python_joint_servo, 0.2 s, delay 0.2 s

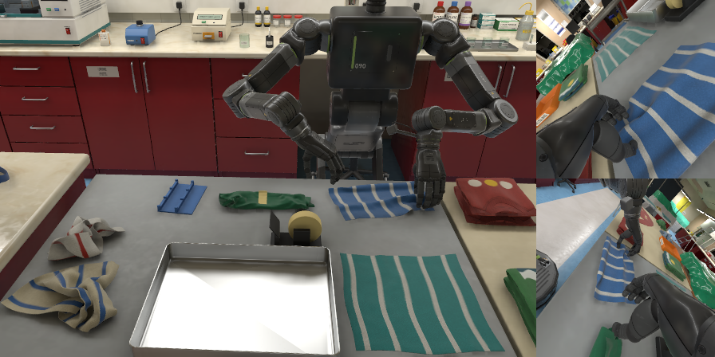R joints 55 41 -44 87 89 -80 -49, 502 -183 886, 0 2 -100, 16 99 2, 51, tips 15 14 124, 21 80 125, 4 80 125, -12 81 121, -27 82 109. L joints 48 30 -60 108 23 -83 58, 492 98 815, -1 0 -100, -100 5 1, 46, tips 15 -20 124, 21 -79 125, 4 -83 124, -13 -81 122, -28 -83 109. Torso joints 276. Base. Camera 1604 -273 1520, -86 -5 -51, -5 100 0
right.servo_j([0.966, 0.714, -0.770, 1.520, 1.557, -1.393, -0.847])
right.gripper.move(0.051)
right.move_thumb(0.015, 0.014, 0.124)
right.move_index(0.021, 0.080, 0.125)
right.move_middle(0.004, 0.080, 0.125)
right.move_ring(-0.012, 0.081, 0.121)
right.move_little(-0.027, 0.082, 0.109)
left.servo_j([0.833, 0.531, -1.044, 1.876, 0.398, -1.457, 1.009])
left.gripper.move(0.046)
left.move_thumb(0.015, -0.020, 0.124)
left.move_index(0.021, -0.079, 0.125)
left.move_middle(0.004, -0.083, 0.124)
left.move_ring(-0.013, -0.081, 0.122)
left.move_little(-0.028, -0.083, 0.109)
torso.move(0.276)
base.move(0.000, 0.000, 0.000)

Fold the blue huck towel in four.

right.servo_j([0.966, 0.715, -0.770, 1.522, 1.557, -1.393, -0.846])
right.move_thumb(0.015, 0.013, 0.124)
right.move_middle(0.004, 0.079, 0.125)
right.move_little(-0.027, 0.083, 0.109)
left.servo_j([0.831, 0.532, -1.046, 1.872, 0.401, -1.456, 1.007])
left.gripper.move(0.013)
left.move_thumb(0.016, -0.037, 0.122)
left.move_index(0.020, -0.063, 0.123)
left.move_middle(0.004, -0.069, 0.124)
left.move_ring(-0.013, -0.067, 0.122)
left.move_little(-0.028, -0.069, 0.109)
